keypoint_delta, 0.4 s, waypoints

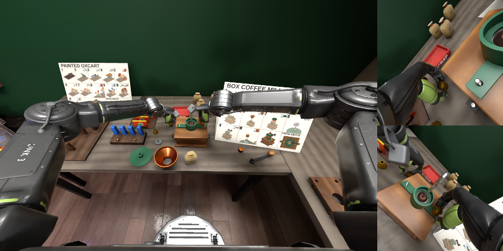R 75 444 440, 0 100 0, -22 0 97, 24, tips 17 28 124, 23 66 125, 6 67 125, -10 40 61, -21 40 55. L -107 534 523, 0 100 0, -34 0 -94, 29, tips 15 -25 124, 24 -69 125, 7 -69 125, -10 -40 66, -21 -39 60. Base. Head 0 47. Camera 557, 0 73 69, 100 0 0

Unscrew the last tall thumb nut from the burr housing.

R498499500466500513535500489t498499500i500498500m500497500r500500505l500499505 L499500500503500504499500496t500500500i500501500m500501500r500500500l500500500 B500500500
